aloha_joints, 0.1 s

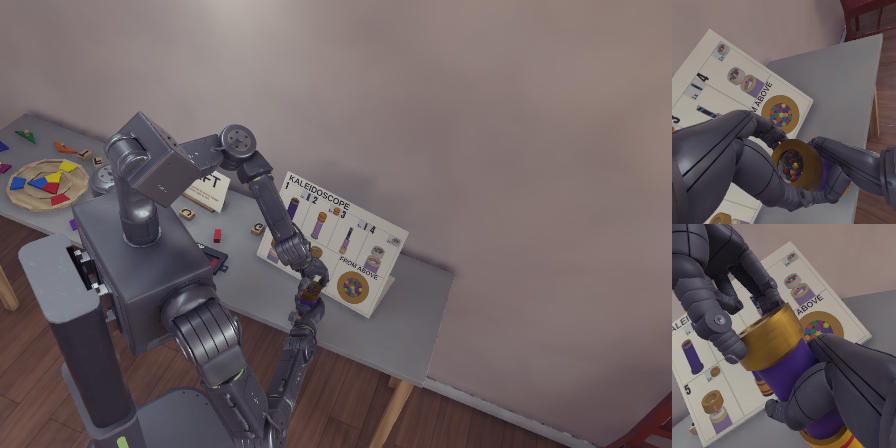R joints 7 27 -45 88 0 5 104, 472 -11 853, 18 95 -25, 98 -18 3, 10, tips 12 18 103, 17 44 103, 4 37 101, -11 43 101, -22 57 91. L joints 90 10 -119 101 52 -64 103, 468 -40 925, -13 0 -99, -99 8 13, 51, tips 13 -3 105, 20 -67 105, 5 -66 105, -9 -36 47, -18 -36 43. Torso joints 804. Base. Camera -148 -701 2128, 49 49 -72, 80 -59 14
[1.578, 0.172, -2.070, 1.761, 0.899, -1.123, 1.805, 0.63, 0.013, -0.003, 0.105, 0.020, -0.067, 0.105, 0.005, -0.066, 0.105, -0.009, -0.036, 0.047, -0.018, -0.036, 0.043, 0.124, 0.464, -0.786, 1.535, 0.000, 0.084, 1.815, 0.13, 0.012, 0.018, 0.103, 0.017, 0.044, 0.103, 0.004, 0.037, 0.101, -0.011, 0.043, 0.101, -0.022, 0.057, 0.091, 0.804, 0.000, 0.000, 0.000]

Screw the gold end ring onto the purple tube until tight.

[1.594, 0.238, -2.090, 1.773, 0.889, -0.883, 1.437, 0.44, 0.014, -0.024, 0.103, 0.018, -0.056, 0.103, 0.005, -0.056, 0.103, -0.008, -0.035, 0.047, -0.018, -0.036, 0.042, 0.125, 0.466, -0.787, 1.535, -0.033, 0.078, 1.855, 0.00, 0.011, 0.039, 0.098, 0.017, 0.038, 0.101, 0.004, 0.037, 0.100, -0.010, 0.037, 0.098, -0.026, 0.054, 0.091, 0.801, 0.000, 0.000, 0.000]
